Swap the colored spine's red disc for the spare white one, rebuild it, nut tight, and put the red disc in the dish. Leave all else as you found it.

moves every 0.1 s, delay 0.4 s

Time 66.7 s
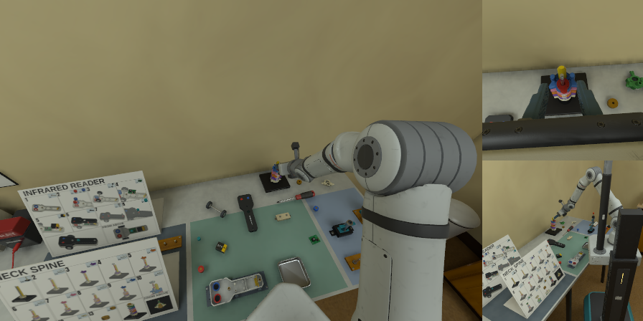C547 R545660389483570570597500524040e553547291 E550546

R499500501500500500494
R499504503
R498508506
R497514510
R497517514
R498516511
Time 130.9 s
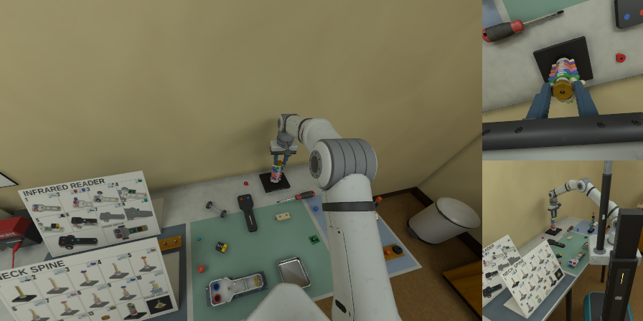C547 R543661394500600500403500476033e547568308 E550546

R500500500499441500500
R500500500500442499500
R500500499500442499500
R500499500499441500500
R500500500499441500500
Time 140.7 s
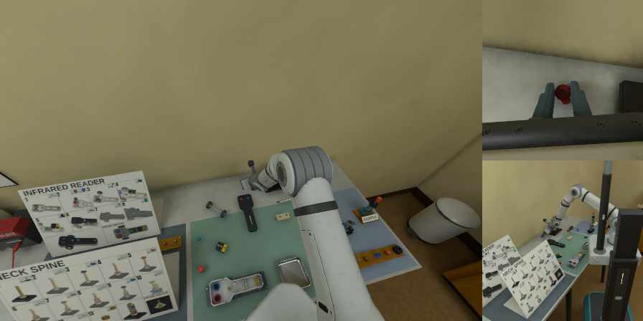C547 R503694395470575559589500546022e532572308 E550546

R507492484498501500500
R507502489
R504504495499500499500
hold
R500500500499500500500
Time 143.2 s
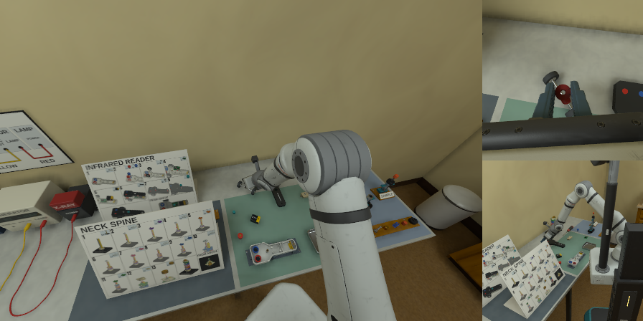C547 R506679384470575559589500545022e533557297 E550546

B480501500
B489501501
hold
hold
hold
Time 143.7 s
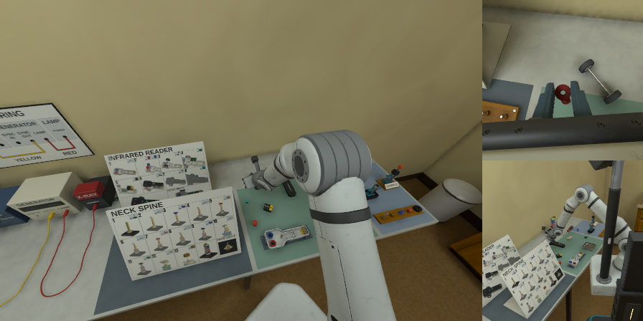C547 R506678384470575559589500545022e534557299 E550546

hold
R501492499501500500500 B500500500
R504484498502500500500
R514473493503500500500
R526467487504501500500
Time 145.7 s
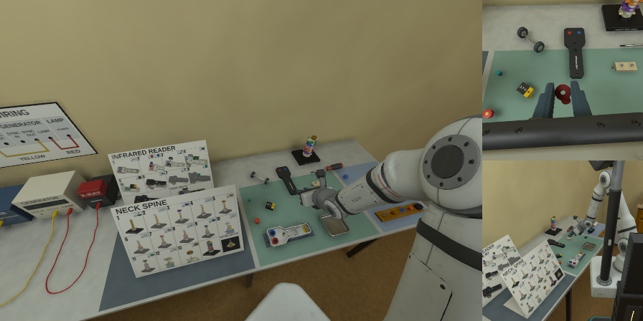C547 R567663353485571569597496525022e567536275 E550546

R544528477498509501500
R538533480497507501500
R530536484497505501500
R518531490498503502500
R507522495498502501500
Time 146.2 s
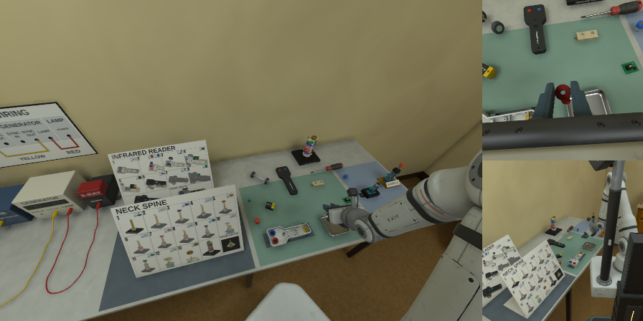C547 R592673340495572569599497510022e584542276 E550546

R501511498
hold
hold
hold
hold
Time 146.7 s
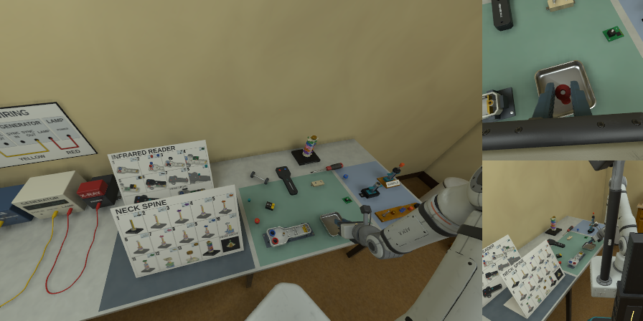C547 R603688334498575566600500503022e595553281 E550546

R500504503
R500509506
R499517509500500501500
R498523509
R499522506
R500518502
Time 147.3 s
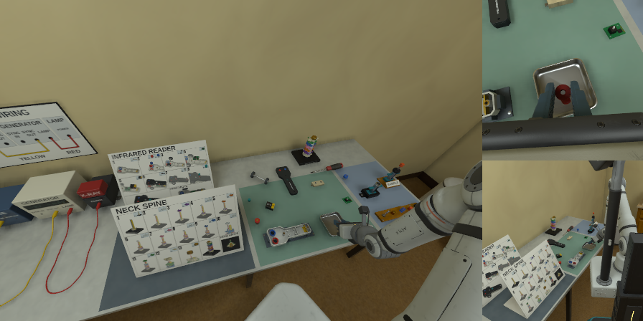C547 R603690335499575566600499503022e595554283 E550546

R500511500
R500506499500500500512
hold
hold
hold
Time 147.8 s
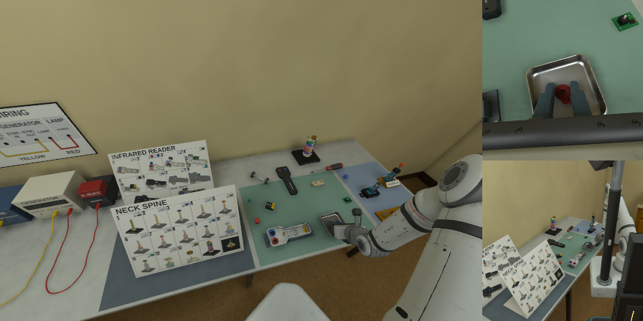C547 R603699338498575566600500503022e598563289 E550546

hold
hold
hold
hold
R500494500
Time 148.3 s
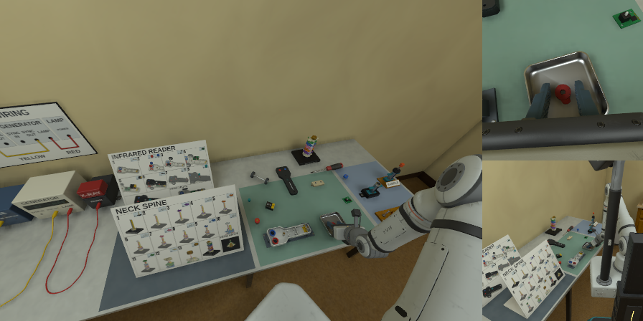C547 R603700338498575566600500503034e599564289 E550546

R500487500
R499475498
R499465495500500500535
R501458489
R501457481
R501459478
R500464480
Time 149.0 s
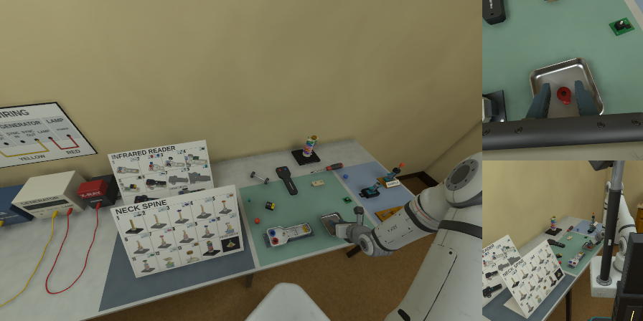C547 R603690337498575566600500503034e595555284 E550546

R500475485
R500485491
R501493496
hold
hold
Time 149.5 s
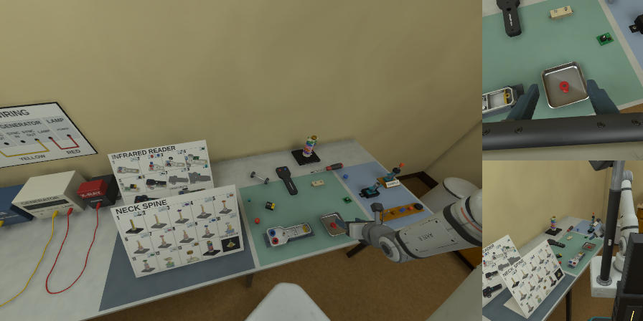C547 R603671327498575566600500503069e588538267 E550546

hold
hold
hold
hold
hold
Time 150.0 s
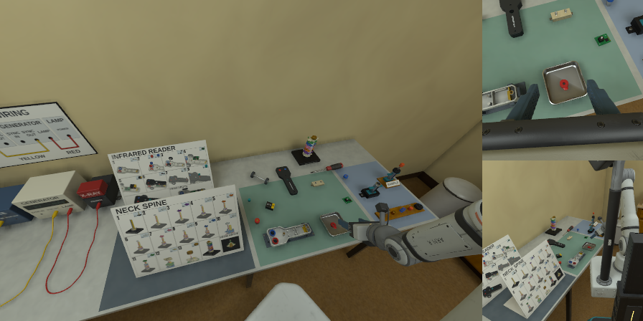C547 R603669326498575566600500503069e587537265 E550546

hold
hold
hold
hold
hold
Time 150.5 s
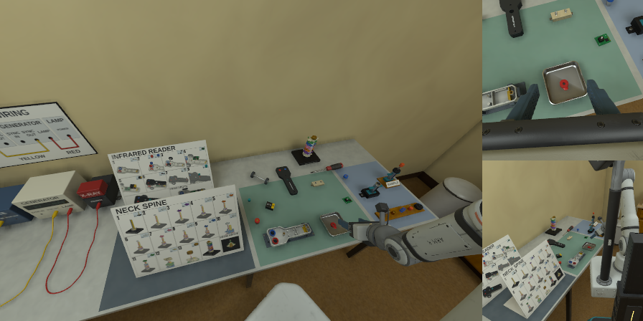C547 R603669326498575566600500503069e587537265 E550546

done
